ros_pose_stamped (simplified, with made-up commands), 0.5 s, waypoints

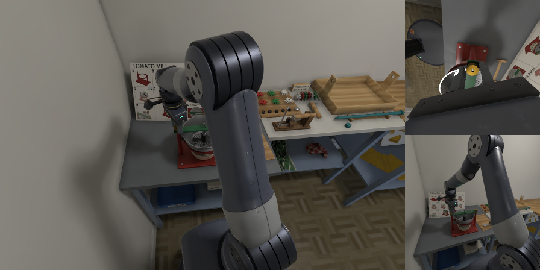R 528 130 208, 0 -1 -100, 94 34 0, 34. Base. Head -12 51. Camera 16 138 777, 62 -13 -78, -21 -98 0
pose: {position: {x: 0.5281, y: 0.1296, z: 0.2083}, orientation: {x: 0.576, y: 0.817, z: -0.003, w: 0.002}}
gripper: {position: 0.0342}
base: {forward: 0.0000, left: 0.0000, turn_left: 0.000}
head: {pan: -0.213, tilt: 0.889}

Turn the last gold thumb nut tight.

pose: {position: {x: 0.5283, y: 0.1294, z: 0.2086}, orientation: {x: 0.051, y: 0.999, z: -0.007, w: 0.000}}
base: {forward: 0.0001, left: 0.0001, turn_left: 0.000}
head: {pan: -0.211, tilt: 0.889}
